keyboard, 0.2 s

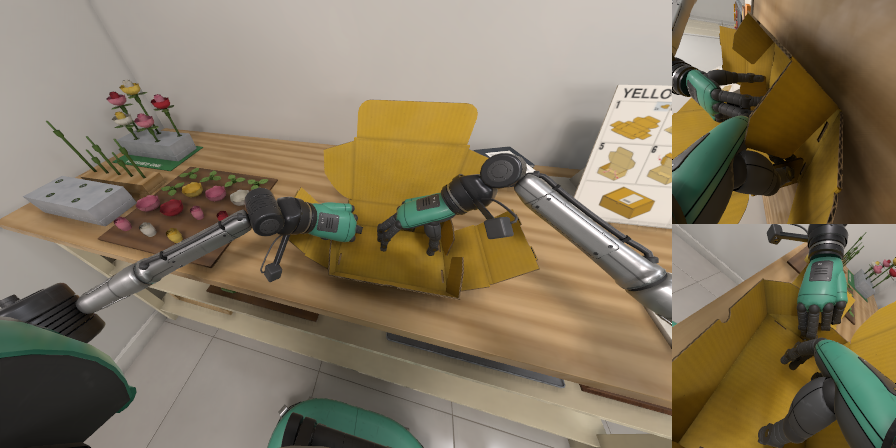R 140 393 299, -1 100 -1, -97 0 23, 83, tips 15 -2 124, 24 96 125, 7 96 125, -10 41 65, -21 39 58. L 5 398 356, 16 74 66, -97 0 24, 0, tips 14 -41 124, 24 -54 126, 6 -53 124, -11 -43 56, -22 -42 51. Base. Camera 1273, -3 72 69, 100 4 0

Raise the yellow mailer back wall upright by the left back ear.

R> a9 r31 s25 e1 j1 z5 thumb 0 -1 0 index 0 1 0 middle 0 2 0 ring 0 0 1 little 0 0 1 L> a1 f5 s2 k2 q1 j1 thumb 1 0 0 index -1 1 -1
